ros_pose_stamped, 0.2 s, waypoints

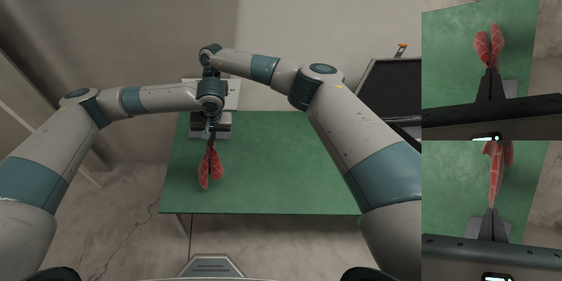R 705 -2 321, -7 0 -100, 2 100 0, 2. L 550 1 323, 23 0 -97, 2 100 0, 2. Base. Head 0 49. Camera 135 2 807, 66 0 -75, 0 -100 0
right_pose: {position: {x: 0.7051, y: -0.0018, z: 0.3206}, orientation: {x: -0.009, y: -0.999, z: 0.001, w: 0.034}}
right_gripper: {position: 0.0022}
left_pose: {position: {x: 0.5502, y: 0.0011, z: 0.3231}, orientation: {x: 0.011, y: 0.993, z: 0.001, w: 0.114}}
left_gripper: {position: 0.0019}
base: {forward: 0.0000, left: 0.0000, turn_left: 0.000}
head: {pan: 0.000, tilt: 0.849}

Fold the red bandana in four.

right_pose: {position: {x: 0.7017, y: 0.0078, z: 0.3205}, orientation: {x: -0.009, y: -0.999, z: -0.001, w: 0.037}}
right_gripper: {position: 0.0053}
left_pose: {position: {x: 0.5465, y: 0.0105, z: 0.3232}, orientation: {x: 0.011, y: 0.994, z: 0.001, w: 0.113}}
left_gripper: {position: 0.0000}
base: {forward: 0.0027, left: -0.0060, turn_left: -0.002}
